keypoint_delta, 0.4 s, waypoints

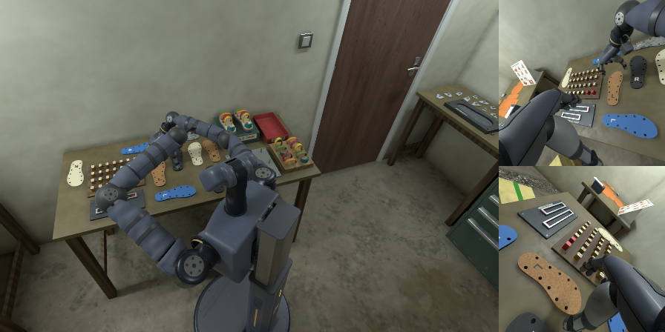R -442 1078 1169, -1 100 0, -90 -1 -44, 85, tips 15 -3 124, 24 97 125, 6 97 125, -10 40 66, -21 39 59. L -317 884 915, 0 100 0, 84 0 -54, 96, tips 15 12 123, 21 -106 124, 4 -106 125, -13 -107 122, -28 -104 102. Base. Camera 1143, 3 70 71, 100 -4 0

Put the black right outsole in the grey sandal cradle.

R563517580510500489491500510t500500500i500501500r500500500l500500500 L500500500 B500500500
